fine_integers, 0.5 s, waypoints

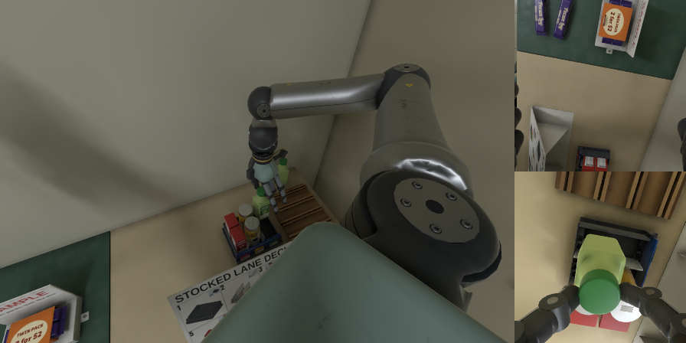R 407 -385 227, -1 0 -100, -100 4 1, 28, tips 0 -24 145, 23 79 145, 0 21 147, -23 87 141. L 543 241 516, 0 0 -100, 97 -26 0, 126, tips 0 76 145, 23 -74 147, 0 -74 147, -23 -74 147. Base. Head -46 47. Camera 113 -58 799, 47 -48 -74, -72 -70 0
40746,-38488,22729,21724,-22627,-91,2794,0,-2445,14492,2303,7945,14478,0,2119,14656,-2303,8729,14107,54271,24137,51577,-24885,-19162,80,12610,0,7574,14486,2303,-7404,14655,0,-7404,14655,-2303,-7404,14655,0,0,0,-7977,8270

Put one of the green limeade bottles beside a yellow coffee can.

41306,-38287,22325,21534,-22826,42,1314,0,-957,13996,2303,8010,14439,0,-219,13742,-2303,8731,14106,54045,24121,51697,-24895,-19168,73,12610,0,7574,14486,2303,-7404,14655,0,-7404,14655,-2303,-7404,14655,-6,-3,4,-7973,8269
